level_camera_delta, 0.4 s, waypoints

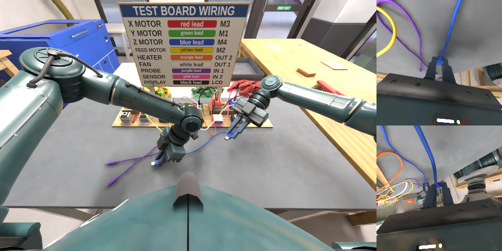R 157 363 299, -62 60 -51, 62 -1 -78, 15. L -105 433 229, -54 82 -19, 33 0 -94, 15. Base. Head 0 47. Camera 463, 0 73 68, 100 0 0

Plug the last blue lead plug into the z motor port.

R465458523525450481486 L480422522508506474486 B500500500 E501500
